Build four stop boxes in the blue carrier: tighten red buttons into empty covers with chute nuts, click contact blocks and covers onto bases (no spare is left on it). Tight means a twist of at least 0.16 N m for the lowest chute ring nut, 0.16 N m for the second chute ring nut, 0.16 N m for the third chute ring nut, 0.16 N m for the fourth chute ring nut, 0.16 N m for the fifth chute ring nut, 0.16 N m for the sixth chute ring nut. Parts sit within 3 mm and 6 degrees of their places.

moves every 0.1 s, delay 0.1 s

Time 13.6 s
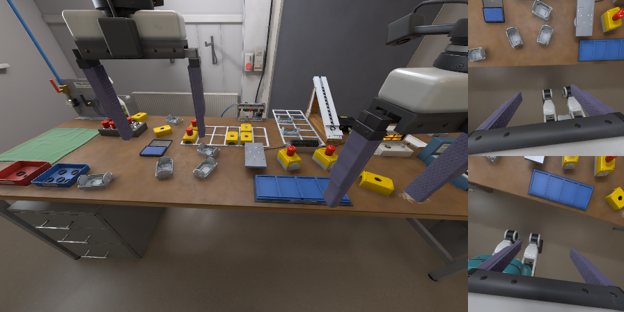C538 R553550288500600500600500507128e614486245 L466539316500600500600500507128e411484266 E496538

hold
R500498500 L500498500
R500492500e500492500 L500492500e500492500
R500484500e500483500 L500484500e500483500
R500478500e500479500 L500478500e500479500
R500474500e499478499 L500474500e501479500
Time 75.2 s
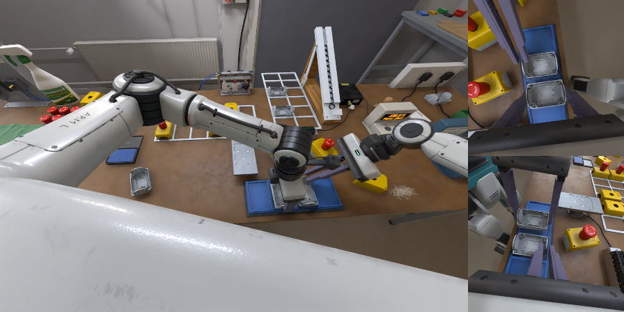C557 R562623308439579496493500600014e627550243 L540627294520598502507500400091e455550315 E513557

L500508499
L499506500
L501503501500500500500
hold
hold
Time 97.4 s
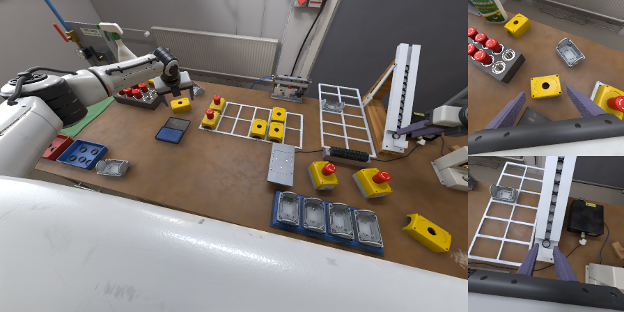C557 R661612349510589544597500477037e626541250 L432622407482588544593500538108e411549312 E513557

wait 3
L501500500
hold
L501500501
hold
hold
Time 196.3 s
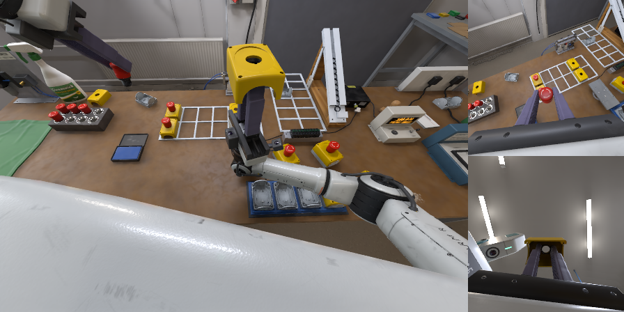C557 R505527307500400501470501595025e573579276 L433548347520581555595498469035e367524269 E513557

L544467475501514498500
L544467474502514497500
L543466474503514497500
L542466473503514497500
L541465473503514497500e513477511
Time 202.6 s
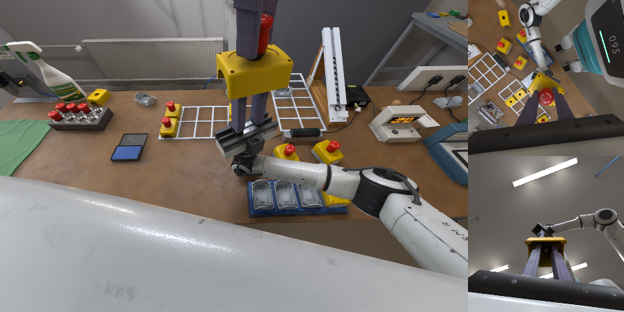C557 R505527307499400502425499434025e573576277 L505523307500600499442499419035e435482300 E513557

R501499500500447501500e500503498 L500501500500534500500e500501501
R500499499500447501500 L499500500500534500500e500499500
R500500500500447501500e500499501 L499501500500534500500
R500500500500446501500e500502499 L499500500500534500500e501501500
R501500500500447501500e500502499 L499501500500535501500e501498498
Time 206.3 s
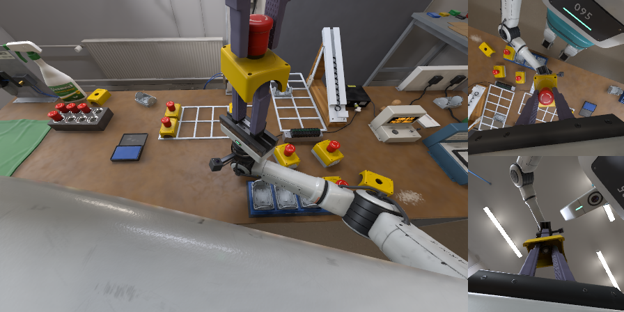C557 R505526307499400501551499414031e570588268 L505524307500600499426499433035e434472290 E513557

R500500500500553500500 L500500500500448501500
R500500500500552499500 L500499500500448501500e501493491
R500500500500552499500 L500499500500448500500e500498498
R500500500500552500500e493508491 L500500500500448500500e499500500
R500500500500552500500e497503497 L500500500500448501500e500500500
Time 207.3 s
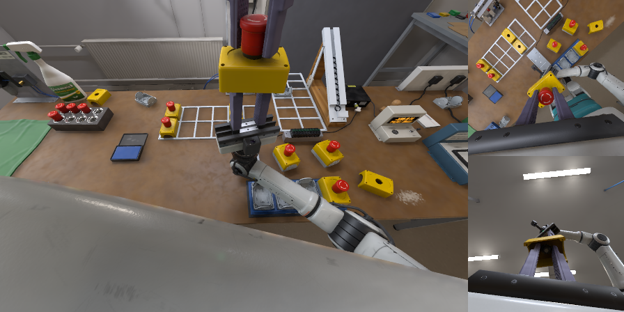C557 R505526307500400501400500493031e565595260 L505524307500600499592500462035e434469286 E513557

R500500500501552499500e499501500 L500500500500448501500e500501501
R500500500501553499500e500500501 L500500500500448500500e499500500
R500500500500553499500e500500500 L500499500500448500500e499499499
R500500500500552500500e501499501 L500499500500448500500e500500500
R500500500500552500500e500500500 L500500500500448501500e500501501
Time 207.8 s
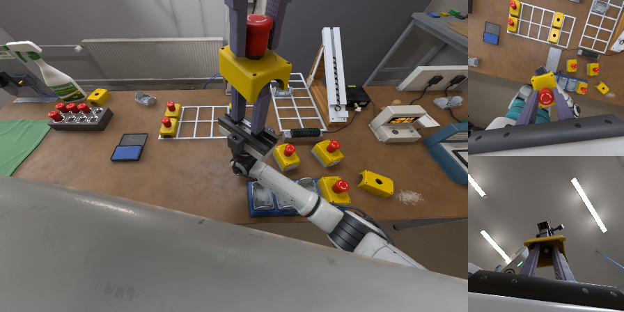C557 R505526307500400501441501581031e565595261 L505524307500600499581501558035e434469285 E513557

R500500500500552499500 L500500500500448501500
R500500500500541499500 L500500500500460500500
R500499499500519500500 L500500499500481500500
hold
R500500501500500500500
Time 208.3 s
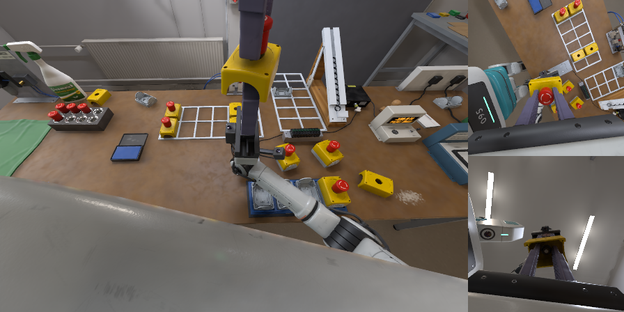C557 R505526307500400501505501600031e563598258 L505524307500600499527501596035e435467283 E513557

R500500500500500500484 L500500500500500500500
R500500500
hold
hold
hold
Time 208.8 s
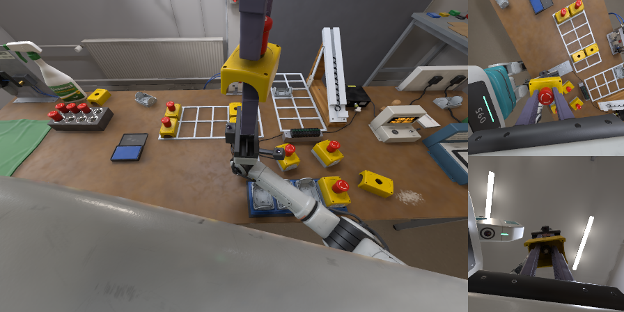C557 R505526307500400501505501600026e563598258 L505524307500600499527501596035e435467283 E513557

hold
R500500500500487500500 L500500500500512500500
R500500500500466500500 L501500500500534500500
R500499500500452500500 L500500500500549499500
R500499500500448500500 L500500501500553499500e497513516
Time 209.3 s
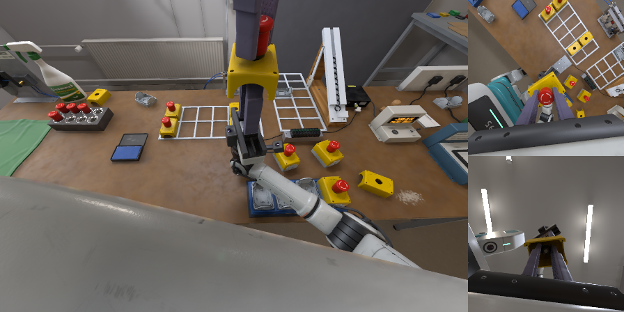C557 R505526307500400501461501592025e565595261 L505524307500600499566501575035e434471288 E513557

R500500500500447500500 L500500500500553499500
R500500499500447501500e510485515 L500500500500552499500
R500500500499447501500 L500500501500552499500
R500499500500447500500 L500500501500553499500e501512512
R500499499500447501500 L500500500501553499500
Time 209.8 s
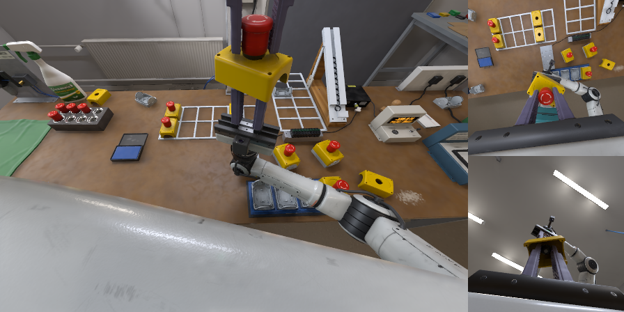C557 R505526307499400501401501514025e571587269 L505524307500600498598500482035e434478296 E513557

R500499499500447501500 L500500500501553499500
R500500500500447501500 L499500501500553500500e503508508
R501500500500447501500 L500501501500553500500e501501502
R501500499500447501500 L500500500500553500500e499498498
R501499499501447501500 L499500500501553500500e500499499
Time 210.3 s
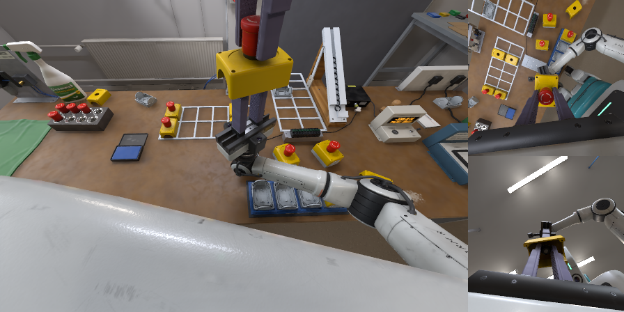C557 R505526307499400502436499423025e573579275 L505524307500600498536498407035e435482300 E513557

R501499499500447501500 L499500500501553500500e500501500
R501500500500447501500e500495504 L499500500500553500500e500499499
R501500500500447502500e498501500 L499500500500553500500e500501501
R501499499500447502500e499501500 L499500500500553500500e500500500
R501500500500447501500e500500500 L499500500500553500500e500499500
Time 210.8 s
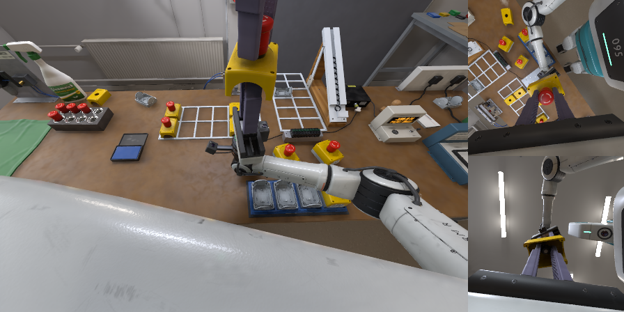C557 R505526307499400501533498406025e573576278 L505524307500600499439499421035e435482300 E513557

R501500500500447501500e500500500 L499500500500553500500e500499500
R501500499500447501500e499502499 L499500499500553500500e499498498
R500500499500447501500 L499500499500553500500e500499499
R500500500500447501500e499501500 L499500499500553500500e501501501
R500500500500447501500 L499500500500553500500e500499499
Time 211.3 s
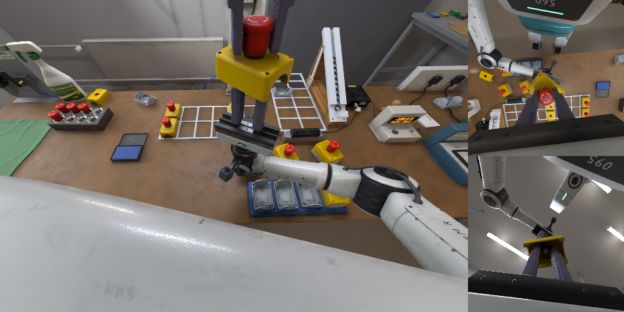C557 R505526307500400501598500479025e573576278 L505524307501600499401501511035e435482300 E513557

R500500500500447500500e501501499 L499500500500554500500e501500500
R500499500500447500500 L499500499500553500500e501500500
R500500500499447500500 L500500500500553500500e502504503
R500499500500447500500 L500500500500553500500
R500500500500459500500 L500500500500541500500e504509508
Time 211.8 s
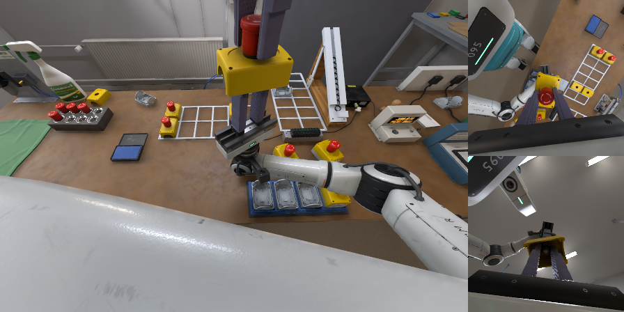C557 R505526307500400501569501573025e573572280 L505524307500600499458501591035e436485302 E513557

R500500500500481500500 L500500500500519500500
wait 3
R500500500500500500510
R500500500500500500505
hold
hold
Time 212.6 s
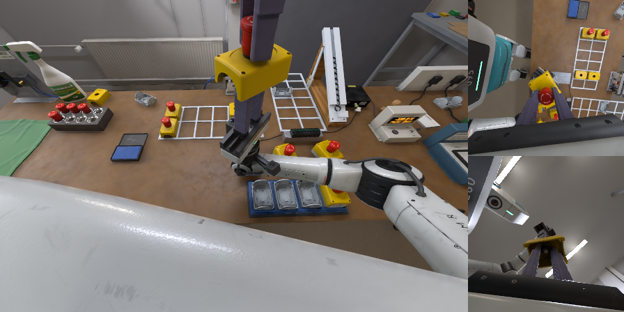C557 R505526307500400501556501583025e573571281 L505524307500600499473501596035e436486303 E513557

hold
L500500500
R500500500500512500500 L500500500500488500500
R500500500500534499500 L500500500500467501500e497492493
R500500500500548499500 L500500500500452501500
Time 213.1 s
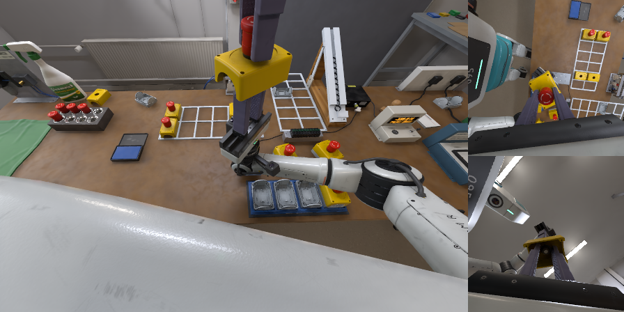C557 R505526307500400501567501574030e573573280 L505524307500600499459501591035e436484301 E513557

R500500500500552500500 L500500500500447500500e496487489
R500500500500553500500 L500500500500447500500
R500500500500553499500 L499499500500447500500e497486486
R500500500500553499500 L500500500500447501500
R500500500500553499500 L501500500500447501500e499486486
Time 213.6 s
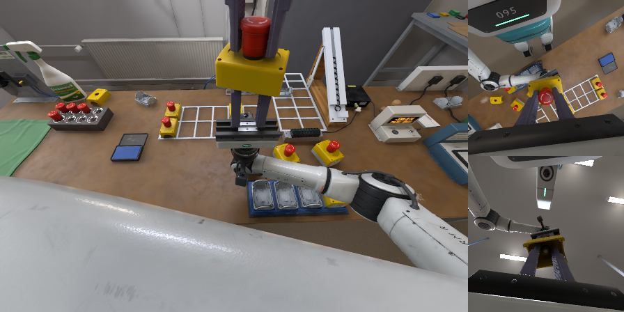C557 R505526307500400501598499482030e573581274 L505524307500600499401500514035e434477295 E513557

R500500500500553499500 L500500500500448501500
R500500500501553500500 L500500500500448501500e500486484
R500500500501552500500 L500500500500447501500
R500499499500552499500 L500499500501447501500e502488483
R500500500500553499500 L500500499501447500500e501493489
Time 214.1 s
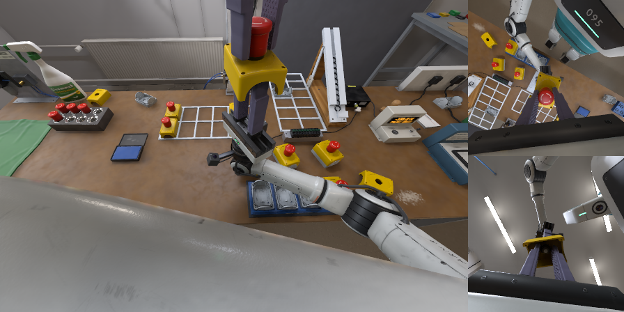C557 R505526307500400501536499407030e570588268 L505524307500600499437499423035e435470286 E513557

R500500500500553500500 L500500499500447500500e499498498
R500500500500553500500 L499500500499447500500e500500501
R500500500500553499500 L500500500500447501500e501499500
R500500500500552499500e493508491 L500500500500447501500e501500500
R500500500500552499500e498503498 L500499500500447501500e500501501
